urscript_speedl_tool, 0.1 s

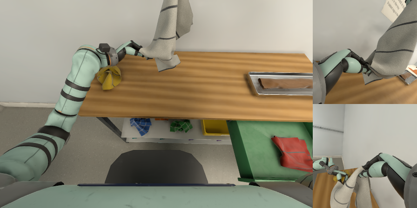R 51 118 414, -50 83 -25, -67 -19 72, 0, tips 12 35 106, 18 42 105, 4 43 106. L -37 322 386, 94 33 -11, -13 4 -99, 0, tips 13 -35 106, 20 -43 106, 3 -38 105. Base. Head 0 55. Camera 1355, 0 88 47, 100 0 0

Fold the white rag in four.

speedl(in_tool([-0.039, -0.038, 0.020, -0.08, 0.06, 0.33]), a=5) # right
rq_move(255) # right
set_thumb([0.000, 0.000, 0.000]) # right
set_index([0.000, 0.000, 0.000]) # right
set_middle([0.000, 0.000, 0.000]) # right
speedl(in_tool([0.056, -0.010, -0.083, 0.12, -0.29, 0.04]), a=5) # left
rq_move(255) # left
set_thumb([0.000, 0.000, 0.000]) # left
set_index([0.000, 0.000, 0.000]) # left
set_middle([0.000, 0.000, 0.000]) # left
set_base([0.000, 0.000, 0.00])
set_head([0.00, 0.00])
